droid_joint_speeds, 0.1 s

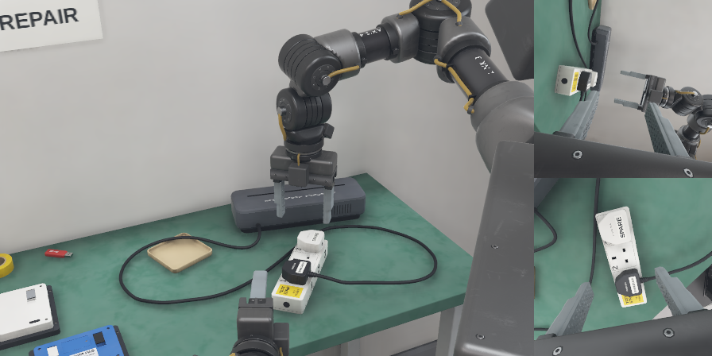R joints 123 59 -125 113 -78 13 46, 450 -434 140, 0 0 -100, -100 -8 0, 76. L joints 52 13 -93 109 16 -21 -42, 435 -193 130, 33 -94 0, 0 0 100, 58. Torso joints 632. Camera 119 514 735, 35 -82 -46, -93 -38 -3

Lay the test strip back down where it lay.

done
